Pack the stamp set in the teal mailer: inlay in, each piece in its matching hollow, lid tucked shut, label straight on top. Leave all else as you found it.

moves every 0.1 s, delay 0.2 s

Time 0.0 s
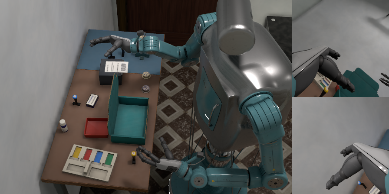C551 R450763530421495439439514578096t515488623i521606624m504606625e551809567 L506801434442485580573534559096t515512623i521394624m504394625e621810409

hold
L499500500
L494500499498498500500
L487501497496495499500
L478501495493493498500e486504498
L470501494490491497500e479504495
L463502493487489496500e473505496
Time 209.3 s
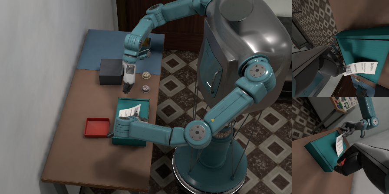C551 R476816517472596499502500400003t515533624i516560626m506543574e513780606 L492818480486537592421440512000t515461624i517452625m506455562e548772426

R498506482 L502509500
R497506482 L501508500
R497506483 L500507500
R498506484 L500504500
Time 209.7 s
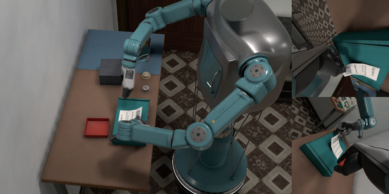C551 R476818510473596500502500400003t515533624i516560626m506543574e512781599 L493823480486537592421440512000t515461624i517452625m506455562e549774426

R498506486
R499504492 Li501505498
hold
hold
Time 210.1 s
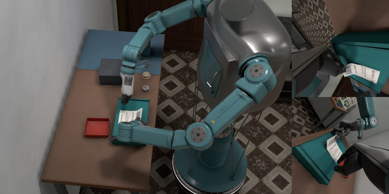C551 R475821504473596500502500400003t515533624i516560626m506543574e511782594 L494824480486537592421440512000t515461624i517452625m506455562e549774426

R500501491
R500503481
R500504474
R500504472
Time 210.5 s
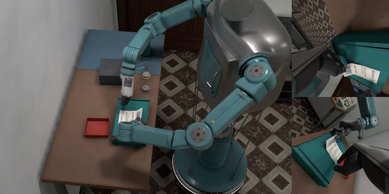C551 R475821501473596499502500400003t515533624i516560626m506543574e511782590 L494824480486538592421440512000t515461624i517451625m506455562e549774426

R500504471
R500505473
R500508481
R500510490
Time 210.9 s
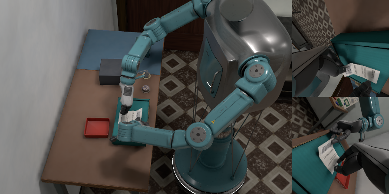C551 R475823489473596500502500400003t515533624i516560626m506543574e511782578 L494824480486538592421440512000t515461624i517451625m506455562e549774426

R500510496
R500509499
hold
Ri499502500
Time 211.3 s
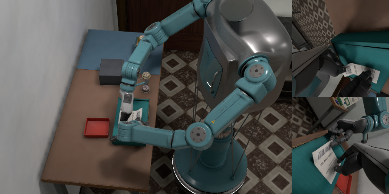C551 R475827485472596499503500400003t515533624i516559625m506543574e512783575 L494824480486538592421440512000t515461624i517451625m506455562e549774426

hold
Ri499503501
R499505501
Rt501500501
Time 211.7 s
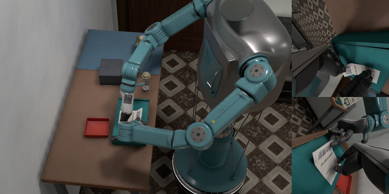C551 R475827485472596499503500400003t515533624i516559625m506543574e512783575 L494824480486537592421440512000t515461624i517451625m506455562e549774426

Ri499504501
Lt503488496i500504498
Lt501496499i500501500
L499499500t500501500i500499500
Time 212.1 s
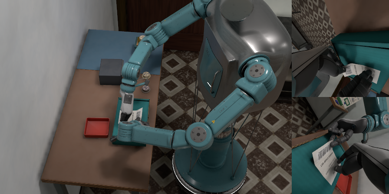C551 R475827485472596499503500400003t515533625i516560626m506543574e512783575 L494824480486537592421440512000t515461624i517451625m506455562e549774426

Lt500501500i500499501
Rt501500500 L499498500t500502500i500498501
Lt500502500i499497501
L500499500t500505500i499493501m500501502
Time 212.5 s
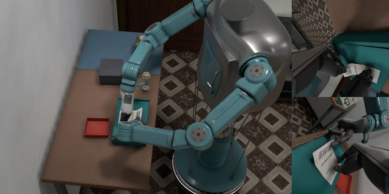C551 R475827485472596499502500400003t515533625i515561626m506543574e512783575 L494824480486537592421440512000t515463624i517450625m506455562e549774426

L504499500t500508500i498485500m500501506
L508500499t500506500i498483499m500500507
L512500497i498480499m500500506e509499489
L513500494t501500500i498486498m500500502e510498487
